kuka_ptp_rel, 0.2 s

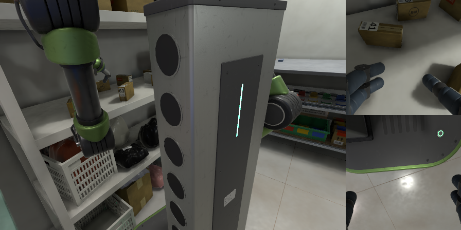R joints -5 -45 100 3 -95 4, 32 -219 445, 0 0 -100, 100 0 0, 126, tips 0 -75 146, 12 74 147, -12 74 147. L joints -6 10 139 45 -105 96, 529 93 936, 68 -12 -73, -21 -98 -3, 52, tips 0 35 145, 12 -33 147, -12 -34 147. Torso joints 448. Base. Camera -357 287 1114, 74 -53 -41, -60 -80 -6

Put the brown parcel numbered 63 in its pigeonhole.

L: PTP_REL {A1 -1.08, A2 -2.12, A3 -0.78, A4 8.24, A5 0.24, A6 -8.27}
L: GRIP(52.8)
